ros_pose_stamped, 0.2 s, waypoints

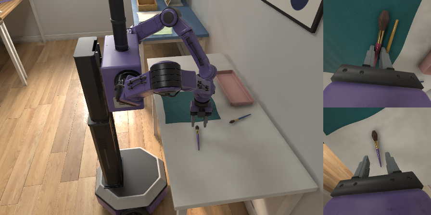R 382 -240 87, 0 0 -100, 98 -19 0, 46. L 479 2 15, 0 0 -100, 100 -2 0, 18. Base. Camera 105 -1050 893, 9 76 -64, 99 -13 -1
right_pose: {position: {x: 0.3822, y: -0.2396, z: 0.0873}, orientation: {x: -0.772, y: -0.636, z: 0.000, w: 0.000}}
right_gripper: {position: 0.0463}
left_pose: {position: {x: 0.4794, y: 0.0023, z: 0.0149}, orientation: {x: 0.712, y: 0.702, z: -0.002, w: 0.000}}
left_gripper: {position: 0.0184}
base: {forward: 0.0000, left: 0.0000, turn_left: 0.000}

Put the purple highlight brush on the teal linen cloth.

left_pose: {position: {x: 0.4795, y: 0.0022, z: 0.0188}, orientation: {x: 0.712, y: 0.702, z: -0.002, w: 0.000}}
base: {forward: 0.0002, left: 0.0000, turn_left: 0.000}
